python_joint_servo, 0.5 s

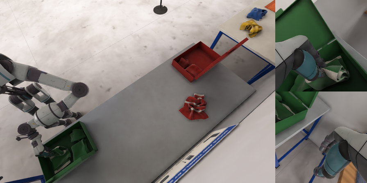R joints 77 79 -68 138 54 -67 52, 511 -282 990, -11 -2 -99, 97 20 -11, 56, tips 21 20 154, 30 96 155, 6 96 154. L joints 79 43 -89 134 0 -92 89, 585 49 937, 37 1 -93, -93 1 -37, 2, tips 14 -39 154, 30 -60 154, 6 -65 157. Torso joints 499. Base. Camera 1026 654 1988, -38 20 -90, 59 80 -7
right.servo_j([1.348, 1.384, -1.183, 2.410, 0.950, -1.167, 0.904])
right.gripper.move(0.056)
right.move_thumb(0.021, 0.020, 0.154)
right.move_index(0.030, 0.096, 0.155)
right.move_middle(0.006, 0.096, 0.154)
left.servo_j([1.373, 0.747, -1.555, 2.342, 0.003, -1.599, 1.548])
left.gripper.move(0.002)
left.move_thumb(0.014, -0.039, 0.154)
left.move_index(0.030, -0.060, 0.154)
left.move_middle(0.006, -0.065, 0.157)
torso.move(0.499)
base.move(0.000, 0.000, 0.000)

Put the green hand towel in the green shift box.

right.servo_j([1.346, 1.383, -1.185, 2.409, 0.949, -1.166, 0.904])
right.move_middle(0.006, 0.096, 0.155)
left.servo_j([1.338, 0.749, -1.591, 2.339, 0.000, -1.594, 1.572])
left.gripper.move(0.000)
left.move_thumb(0.025, -0.078, 0.140)
left.move_index(0.028, -0.040, 0.145)
left.move_middle(0.007, -0.050, 0.149)
